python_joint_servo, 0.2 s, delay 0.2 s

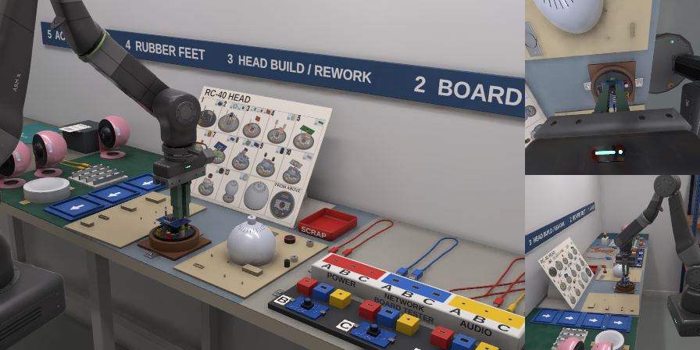R joints 28 31 102 0 47 73, 394 -249 86, 0 0 -100, -98 18 0, 10. Torso joints 435. Base. Camera -630 -959 596, 84 43 -33, 45 -89 1
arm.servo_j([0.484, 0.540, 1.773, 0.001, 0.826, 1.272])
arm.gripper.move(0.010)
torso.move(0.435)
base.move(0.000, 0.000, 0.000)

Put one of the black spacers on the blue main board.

arm.servo_j([0.482, 0.556, 1.779, 0.001, 0.803, 1.273])
arm.gripper.move(0.008)
